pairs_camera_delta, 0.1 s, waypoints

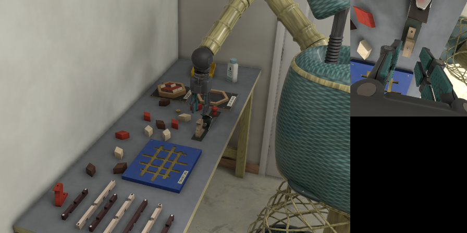R 109 -35 1668, 0 86 51, 92 20 -34, 36. Base. Camera 957, -1 -86 -51

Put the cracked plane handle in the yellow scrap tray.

position x=+0 y=+47 z=+28 rotation rx=+0.0 ry=+0.0 rz=-0.1 | base forward=+0 left=+0 turn_left=+0.0
